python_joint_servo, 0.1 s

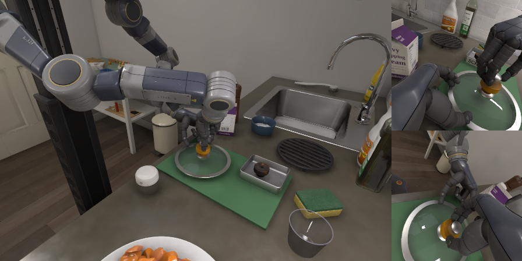R joints -13 70 -54 25 86 -91 -99, 515 87 86, 0 0 -100, -64 76 0, 31, tips 15 24 124, 24 70 126, 7 70 125, -10 40 66, -22 39 59. L joints 85 43 -139 106 -43 -48 152, 460 142 37, 57 -55 -61, -74 -67 -9, 60, tips 19 -11 125, 24 -85 126, 9 -86 124, -9 -40 65, -21 -39 59. Torso joints 711. Base. Camera 806 -384 461, -48 71 -52, 82 57 2
right.servo_j([-0.223, 1.216, -0.943, 0.431, 1.504, -1.582, -1.726])
right.gripper.move(0.031)
right.move_thumb(0.015, 0.024, 0.124)
right.move_index(0.024, 0.070, 0.126)
right.move_middle(0.007, 0.070, 0.125)
right.move_ring(-0.010, 0.040, 0.066)
right.move_little(-0.022, 0.039, 0.059)
left.servo_j([1.490, 0.754, -2.425, 1.849, -0.747, -0.833, 2.648])
left.gripper.move(0.060)
left.move_thumb(0.019, -0.011, 0.125)
left.move_index(0.024, -0.085, 0.126)
left.move_middle(0.009, -0.086, 0.124)
left.move_ring(-0.009, -0.040, 0.065)
left.move_little(-0.021, -0.039, 0.059)
torso.move(0.711)
base.move(0.000, 0.000, 0.000)

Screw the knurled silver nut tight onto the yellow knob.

right.servo_j([-0.226, 1.219, -0.941, 0.427, 1.504, -1.579, -1.720])
right.gripper.move(0.020)
right.move_thumb(0.015, 0.029, 0.124)
right.move_index(0.024, 0.063, 0.126)
right.move_middle(0.007, 0.064, 0.125)
right.move_little(-0.021, 0.039, 0.059)
left.servo_j([1.482, 0.749, -2.420, 1.835, -0.730, -0.831, 2.640])
left.gripper.move(0.062)
left.move_thumb(0.015, -0.009, 0.125)
left.move_index(0.024, -0.086, 0.126)
left.move_middle(0.006, -0.086, 0.125)
left.move_ring(-0.009, -0.040, 0.064)
